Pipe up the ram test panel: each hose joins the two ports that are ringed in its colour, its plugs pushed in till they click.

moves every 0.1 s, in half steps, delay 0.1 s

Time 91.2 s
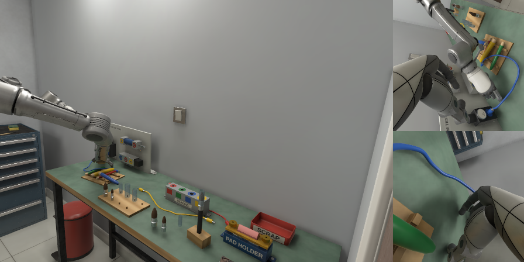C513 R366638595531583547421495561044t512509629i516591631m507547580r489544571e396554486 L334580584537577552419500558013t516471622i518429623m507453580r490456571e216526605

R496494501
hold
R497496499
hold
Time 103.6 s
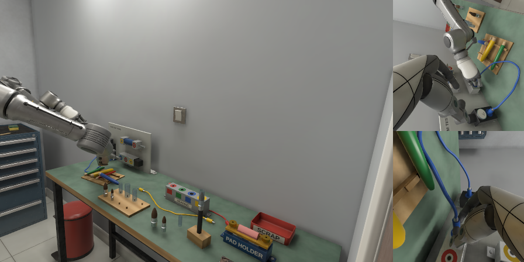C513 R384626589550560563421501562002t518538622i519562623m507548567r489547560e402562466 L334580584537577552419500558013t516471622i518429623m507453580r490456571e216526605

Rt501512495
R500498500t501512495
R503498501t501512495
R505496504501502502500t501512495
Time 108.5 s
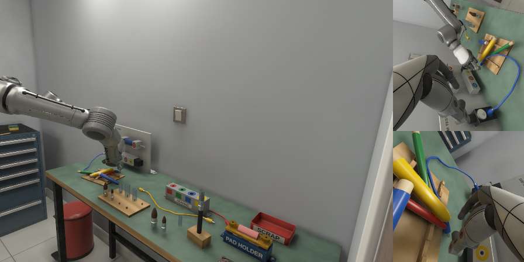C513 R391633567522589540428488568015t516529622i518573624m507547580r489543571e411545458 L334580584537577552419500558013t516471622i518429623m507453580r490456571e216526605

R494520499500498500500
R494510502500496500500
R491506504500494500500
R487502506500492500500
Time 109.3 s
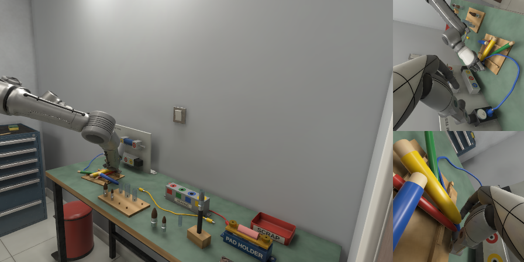C513 R388638568519589541423488562014t516529622i518572624m507547580r489543571e409549461 L334580584537577552419500558013t516471622i518429623m507453580r490456571e216526605

hold
hold
R496502501494500492500
R496504501490500485500t500503500i500498500
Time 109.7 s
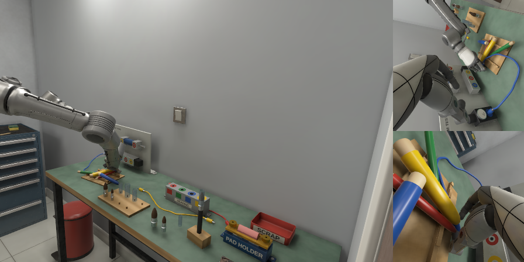C513 R388638569519589541422488562014t516530623i518572624m507547580r489543571e409549462 L334580584537577552419500558013t516471622i518429623m507453580r490456571e216526605

Rt501505500i500495500
R497500499498500497500i500495500
Rt501505500i501495500
Rt501505500i501494500
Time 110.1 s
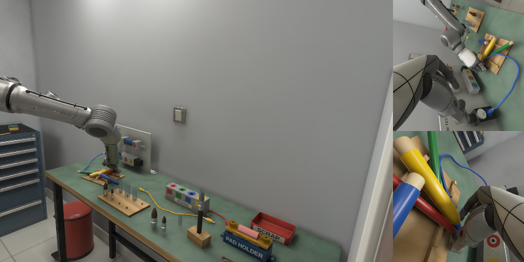C513 R388638569525590537422497562009t517532622i518569624m507547580r489543571e409544466 L334580584537577552419500558013t516471622i518429623m507453580r490456571e216526605

Rt501506500i501494500
Rt501506500i500494500
Rt501505498i501495497
Rt502516493i503485491m500500497r500500498
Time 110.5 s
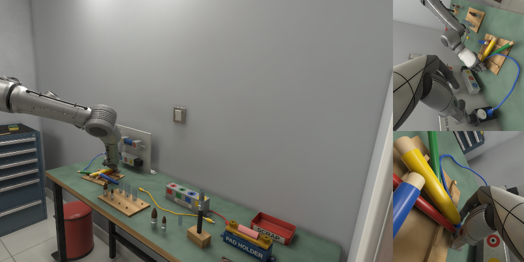C513 R388638569525590537422497562003t517536623i519564625m507547580r489543571e409544467 L334580584537577552419500558013t516471622i518429623m507453580r490456571e216526605

R499500498500500500500t503526488i505477485r500500497
Rt503529486i505475483m500500496r500500497
Rt503529487i504476485m500500497r500500497
Rt503529486i505476485m500500497r500500497
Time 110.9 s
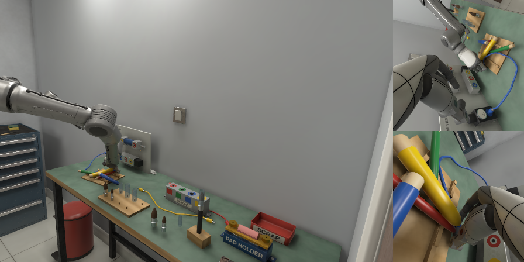C513 R388639569525590536421497562002t517536622i519561622m507547577r489543568e409544467 L334580584537577552419500558013t516471622i518429623m507453580r490456571e216526605

Rt503529486m500500497r500500497
Rt503528486m500500497r500501497
Rt503528486m500500497r500501497
Rt503528486m500500497r500501497
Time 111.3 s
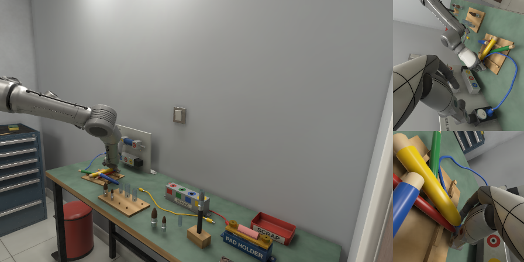C513 R388638569525590537421497562001t517537622i519562623m507547573r489544564e409544467 L334580584537577552419500558013t516471622i518429623m507453580r490456571e216526605

Rt503529486m500500497
Rt503529486m500501497r500501498
R497496499t503529486
R496494501t503528486m500501499r500502499
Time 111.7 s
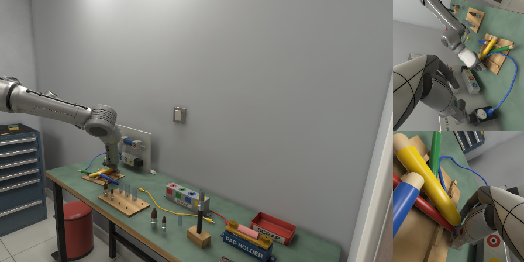C513 R388638569525590537421497562002t517537622i519562623m507547569r489545561e409544467 L334580584537577552419500558013t516471622i518429623m507453580r490456571e216526605

R494486506t503526487i505478486m500501499
R493478507502500499500t502521491i503482491m500501498r500501499
R489470509505500497500t501516494i502488495r500501498
R486462514507500493500t501514495i501489496r500500499
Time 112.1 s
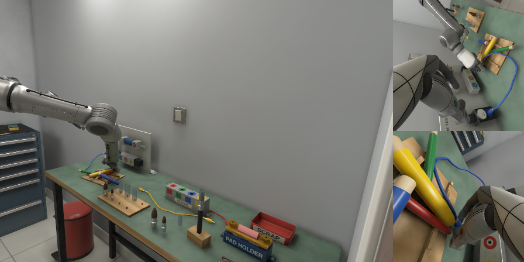C513 R387636570525589537421497562002t517537622i519562623m507549567r489547560e409542468 L334580584537577552419500558013t516471622i518429623m507453580r490456571e216526605

R481458518511500488500t501514495i501489495m500500501
R476458521514500486500t501514494r500500501
R472464523519502482500t501514494
R473470528520502480500t501514494
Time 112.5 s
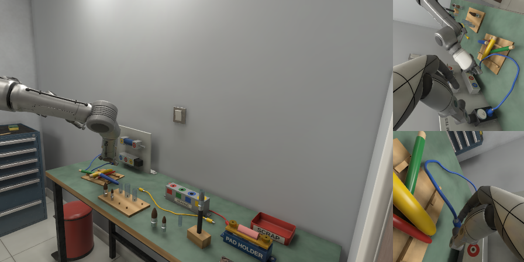C513 R383628574532584544421498562003t517537623i519562623m507549567r489547559e410540467 L334580584537577552419500558013t516471622i518429623m507453580r490456571e216526605

R480482528518500483500t501515494i502488494
R489496531516500487500t501514495i502489495
R501508531509500492500t501515494i502488494
R507514529t501515493
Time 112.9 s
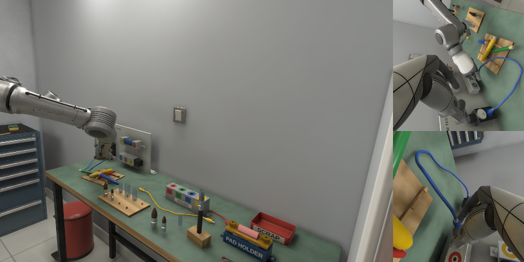C513 R380624581542573554422500562003t517537623i519562623m507549567r489547560e408547468 L334580584537577552419500558013t516471622i518429623m507453580r490456571e216526605

R511512524502500499500t501514494i502489495
R509508518t501514494
R509504511t501514494
R504500507t501514494
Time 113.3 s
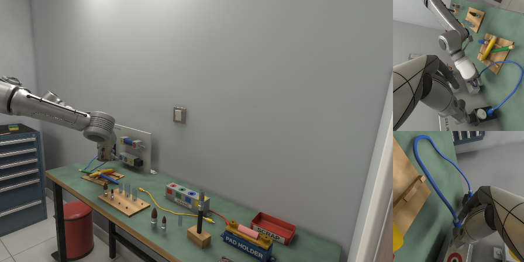C513 R382627587543572555422500562003t517537622i519562623m507549567r489547560e405551471 L334580584537577552419500558013t516471622i518429623m507453580r490456571e216526605

R501498502t501514494
Rt501514494
Rt501514494
Rt501514494
Rt501514494
R502498499502500499500t501514494
R504498502t501514494
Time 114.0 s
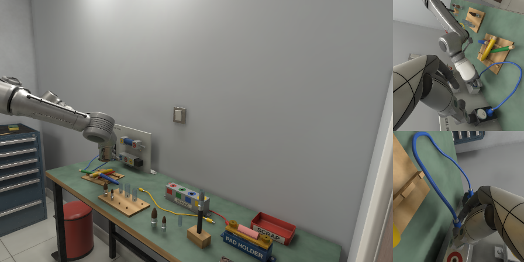C513 R383627588543572555422500562003t517536622i519562623m507549567r489547560e405551472 L334580584537577552419500558013t516471622i518429623m507453580r490456571e216526605

R506496506503498498500t501514494
R507496510t501514494
R507498507t501514494
R506498506t501514494
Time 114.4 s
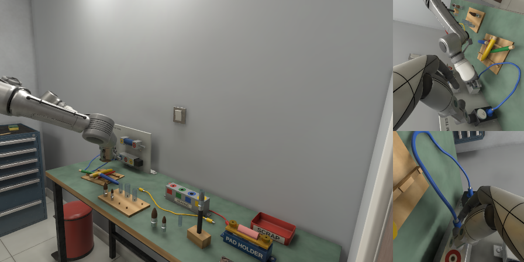C513 R384627590543570556421500561003t517536622i519562623m507549567r489547560e404553472 L334580584537577552419500558013t516471622i518429623m507453580r490456571e216526605

R505498504t501514494
R502498503t501514494
Rt501516494i502488495
Rt502519492i503486493
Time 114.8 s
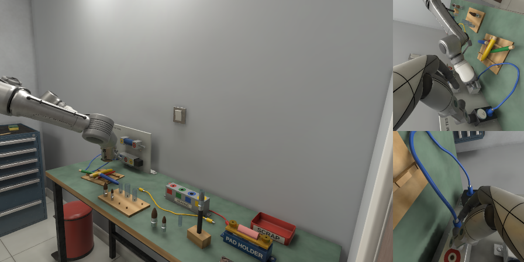C513 R385627591543570556421500561003t517536622i519562623m507549567r489547560e404553472 L334580584537577552419500558013t516471622i518429623m507453580r490456571e216526605

Rt502521491i503483491
Rt502524489i503481489
R500498500t503526488i502479488
Rt503526488
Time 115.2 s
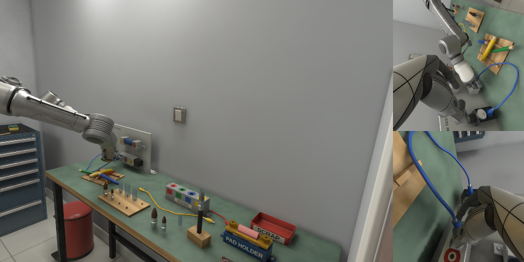C513 R386627591544570556421500562002t517537622i523561623m507549567r489547560e404553472 L334580584537577552419500558013t516471622i518429623m507453580r490456571e216526605

R499498503499500498500t504532483i504474482
R502496503497504499500t504533482i505473481
R504496507498508501500t504534482i506473481
R507496510498510501500t504534482
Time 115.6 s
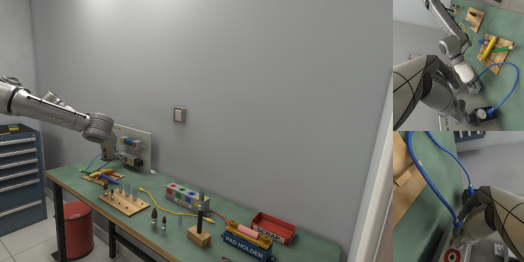C513 R385627591544571555422500562002t517537622i519561623m507549567r489547560e404552473 L334580584537577552419500558013t516471622i518429623m507453580r490456571e216526605

R509498513498508501500t504534482
R509498513t504533482
R512498514t504533482
R513498516t504533482
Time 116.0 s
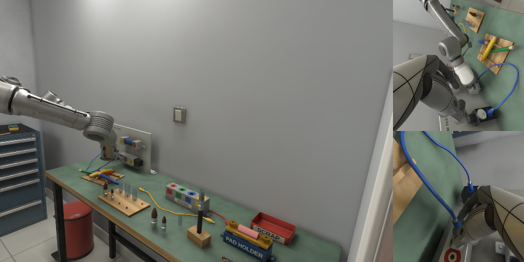C513 R386627592546572552425500566002t517537622i520561623m507549567r489547560e403551476 L334580583537577552419500558013t516471622i518429623m507453580r490456571e216526605

R513498516t504533483i506472480
Rt504533483
Rt504533483
Rt504533484
Rt504533484
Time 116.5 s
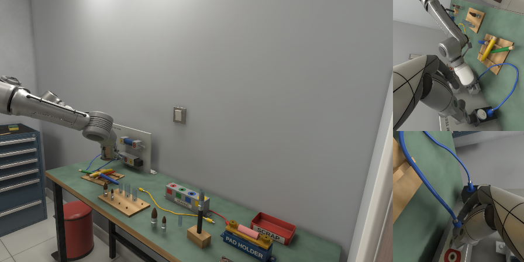C513 R386627593546572552425500566003t517536622i520561622m507549567r489547560e403551476 L334580583537577552419500558013t516471622i518429623m507453580r490456571e216526605

Rt504533484
R509500511t504533484
R508502509501502502500t504533484
R508502509503500505500t504533484
R509500511507500507500t504534484
R509500511508500509500t504534484
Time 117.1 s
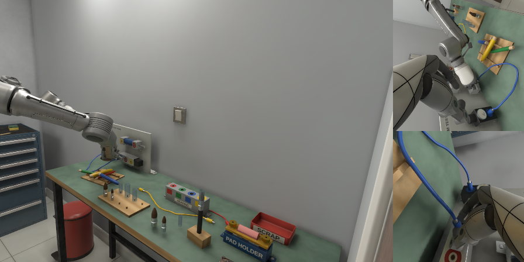C513 R386627593545572553425498566003t517536621i520560622m507549567r489547560e403553475 L334580583537577552419500558013t516471622i518429623m507453580r490456571e216526605

R509500511505502504500t504534484
R508502512493502490500t504534484
R506502513484500479500t504534484
R506502513481500474500t504534484e496408577
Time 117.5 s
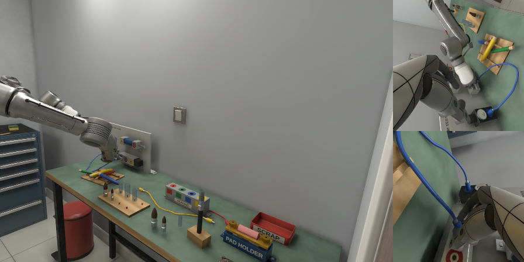C513 R386627593544572554425497566003t517536621i520560622m507549567r489547560e402555474 L334580583537577552419500558013t516471622i518429623m507453580r490456571e216526605

R505502511481502474500t504534484
R507502510481502474500t504534484
R508500509486500483500t504534484
R508500509501500502500t504534484
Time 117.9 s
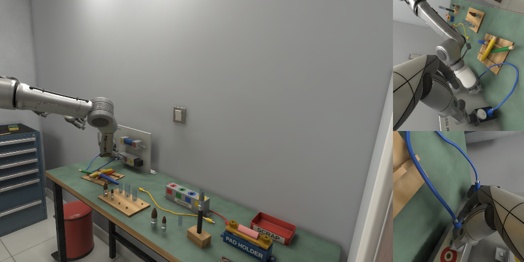C513 R386628593557569544427519565003t517535621i520560621m507549567r489547560e401537489 L334580583537577552419500558013t516471622i518429623m507453580r490456571e216526605

R510498508514500517500t504534484
R512498507518500524500t504534484i506474482
R510498508519500526500t504534484
R510500508521500524500t504534484
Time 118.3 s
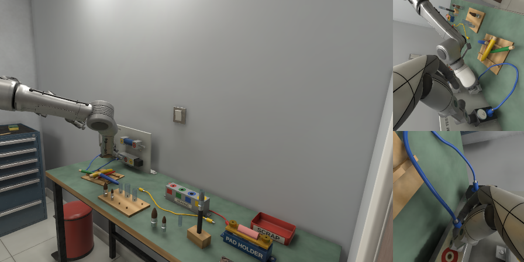C513 R386627593551571548425509566003t517535621i520560621m507549567r489547560e402544482 L334580583537577552419500558013t516471622i518429623m507453580r490456571e216526605

R510500508515500516500t504534484
R508500509505500504500t504534484
R508500512496502493500t504534484
R508500512493502490500t504534484
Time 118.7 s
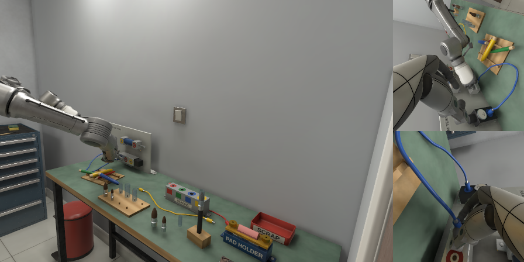C513 R386627593542572555425494566003t517535621i520560621m507549567r489547560e402556473 L334580583537577552419500558013t516471622i518429623m507453580r490456571e216526605

R509500511494500492500t504534484
R512502511497500495500t504534484
R513502513t504534484
Rt504534484
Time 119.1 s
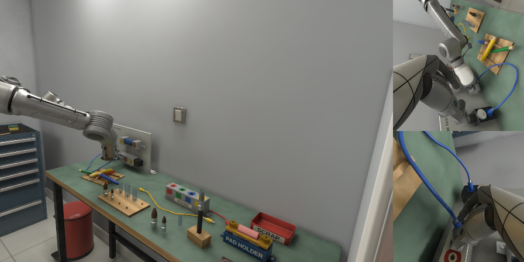C513 R386627593546572552425500566003t517535621i520560621m507549567r489547560e403551477 L334580583537577552419500558013t516471622i518429623m507453580r490456571e216526605

Rt504534484
Rt504534484
Rt504534484
Rt504534484
R513500513t504534484
Rt504534484
